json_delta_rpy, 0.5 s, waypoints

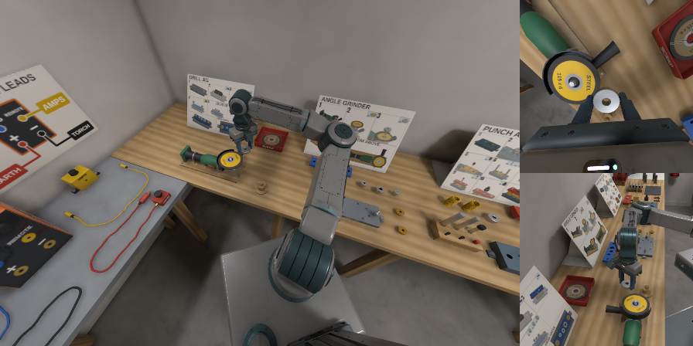R 566 38 149, -1 0 -100, 36 -93 0, 47. Camera -4 130 699, 60 -17 -79, -27 -96 0

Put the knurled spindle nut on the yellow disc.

{"arm": {"position": {"x": -0.3, "y": 75.0, "z": -8.8}, "rotation": {"roll": 0.4, "pitch": -0.3, "yaw": 21.4}, "grip": 0.33}}
